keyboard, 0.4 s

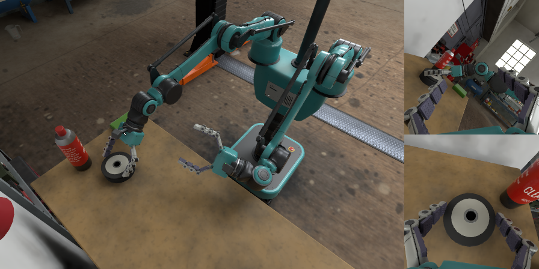R -306 788 476, -46 73 -51, -73 1 69, 110. L -43 644 472, -90 -24 35, 39 -80 46, 116. Camera 829, 1 78 62, 100 -1 0

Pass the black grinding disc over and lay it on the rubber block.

R> f2 z6
